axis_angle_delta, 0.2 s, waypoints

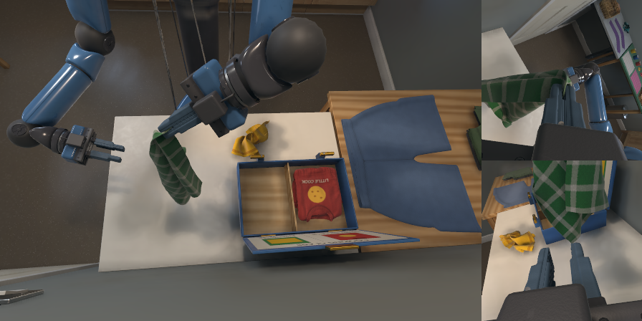R 498 -221 273, 20 95 -24, 98 -20 0, 22. L 568 -14 576, 18 -81 -56, -61 -54 58, 2. Base. Camera 751 64 947, -31 9 -95, 6 100 7

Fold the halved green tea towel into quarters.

right position: 0.0 0.0 0.0; rotation: 0.06 0.23 0.97 0.2
left position: -0.6 0.0 0.2; rotation: -0.37 -0.42 -0.83 6.3; gripper: 0.0
base: 0.0 0.0 0.0
